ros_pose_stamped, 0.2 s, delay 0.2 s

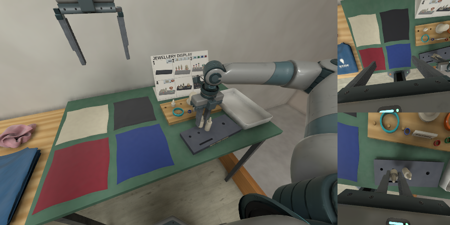R 475 -326 101, 0 0 -100, 1 -100 0, 27. L 612 16 410, 0 0 -100, 0 -100 0, 128. Base. Head -20 43. Camera 133 -31 565, 68 -25 -68, -34 -94 0
right_pose: {position: {x: 0.4752, y: -0.3261, z: 0.1007}, orientation: {x: 1.000, y: 0.006, z: 0.001, w: 0.000}}
right_gripper: {position: 0.0266}
left_pose: {position: {x: 0.6117, y: 0.0163, z: 0.4099}, orientation: {x: -1.000, y: 0.000, z: 0.001, w: 0.001}}
left_gripper: {position: 0.1280}
base: {forward: 0.0000, left: 0.0000, turn_left: 0.000}
head: {pan: -0.352, tilt: 0.750}

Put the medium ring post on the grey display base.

right_pose: {position: {x: 0.4703, y: -0.3257, z: 0.0740}, orientation: {x: 1.000, y: 0.006, z: -0.001, w: -0.001}}
right_gripper: {position: 0.0207}
left_pose: {position: {x: 0.6120, y: 0.0161, z: 0.4098}, orientation: {x: -1.000, y: 0.000, z: 0.001, w: 0.001}}
